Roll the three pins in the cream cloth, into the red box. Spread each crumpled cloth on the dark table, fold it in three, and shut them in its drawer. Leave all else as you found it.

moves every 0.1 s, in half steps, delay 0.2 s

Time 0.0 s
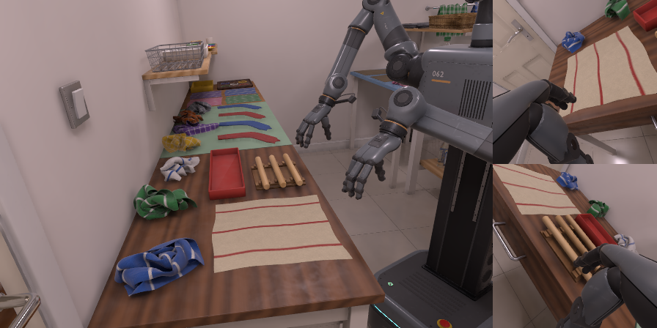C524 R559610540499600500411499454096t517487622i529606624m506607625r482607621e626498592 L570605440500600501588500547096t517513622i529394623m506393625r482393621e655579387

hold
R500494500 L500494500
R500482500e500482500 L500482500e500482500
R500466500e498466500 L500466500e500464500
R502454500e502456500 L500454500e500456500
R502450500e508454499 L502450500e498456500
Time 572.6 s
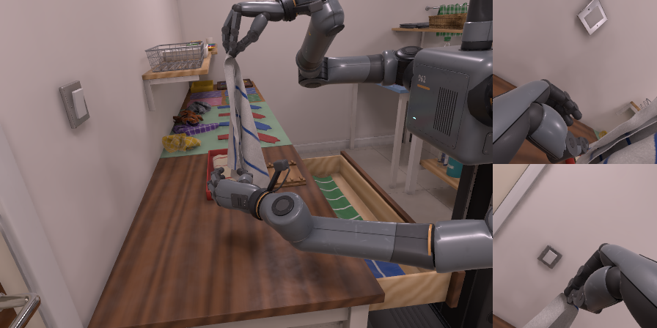C524 R493515443444583495418444494000t514541624i523545623m506551626r487547621e552543520 L484584427493504600600499507028t517476624i526431625m506431625r485431621e594580347

L504500500
L510500504500500502500
L512498507
L510498506
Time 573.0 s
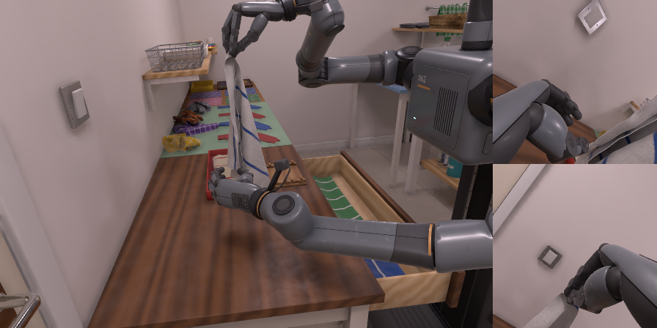C524 R493515443444583495418444494000t514541624i523545623m506551626r487547621e552543520 L485584427493504600600499507028t517476624i526431625m506431625r485431621e595580347

L506500508502500500500
L502500510
L499500512
L499500514
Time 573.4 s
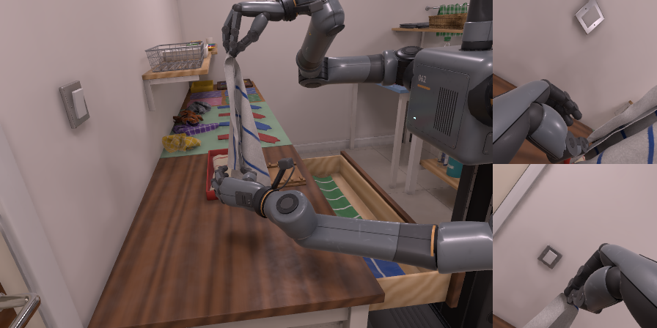C524 R493515443444583495418444494000t514541624i523545623m506551626r487547621e552543520 L487584429493503600600500507028t517476624i526431625m506431625r485431621e596581347

L501500516
L499498516
L499498514
L499500512
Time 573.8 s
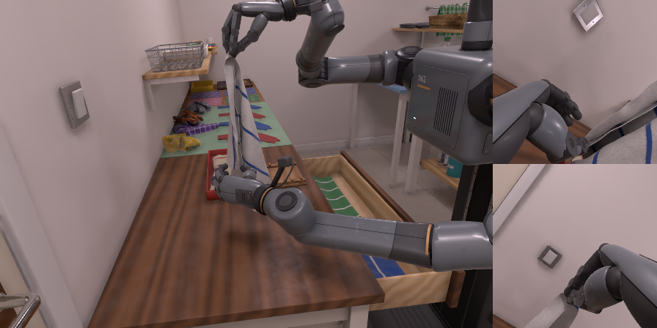C524 R493515443444583495418444494000t514541624i523545623m506551626r487547621e552543520 L487584431493503600600500507028t517476624i526431625m506431625r485431621e595582348

L500502508
hold
hold
hold
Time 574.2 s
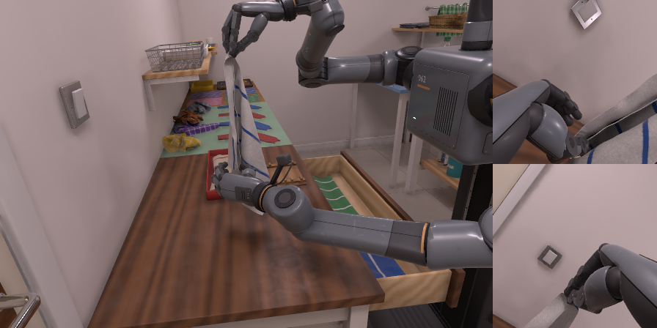C524 R493515443444583495418444494000t514541624i523545623m506551626r487547621e552543520 L486584434493503600600500507028t517476624i526431625m506431625r485431621e594583349

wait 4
L502498502t500494500i500504500m500504500r500505500
L504498502m500505500r501506500
L504500502t500495500i500505500m500505500r501506500
Lt500496500i500505500m500505500r501506500
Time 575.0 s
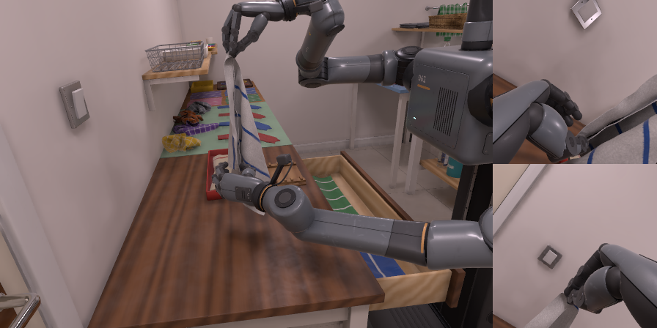C524 R493515443444583495418444494000t514541624i523545623m506551626r487547621e552543520 L486584434493503600600500507024t517473624i525433625m506433625r486434621e594583349

L502500504t500496500i500505500m500505500r501506500
L504498504t500496500i500505500m500505500r501506499
Lt500496500i500505500m500505500r501506499
L504500502t500496500i500505500m500505500r501506500
